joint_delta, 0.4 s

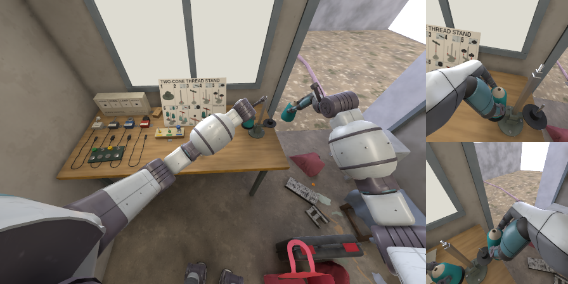R joints 40 35 -22 97 30 -64 71, 821 -266 252, 34 52 -78, 84 -55 0, 29, tips 21 23 153, 22 90 155, 9 56 79. L joints 47 11 -43 87 -1 -70 96, 828 -56 161, 37 -48 -80, -79 -62 1, 29, tips 22 -24 153, 22 -90 154, 8 -56 79. Torso joints 558. Base. Camera 117 15 752, 61 13 -78, 20 -98 0

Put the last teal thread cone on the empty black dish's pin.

R500500500500500499500485t501515497i502485497m500500500 L500500500500500500500505t500504500i500495500m500500500 B500500500
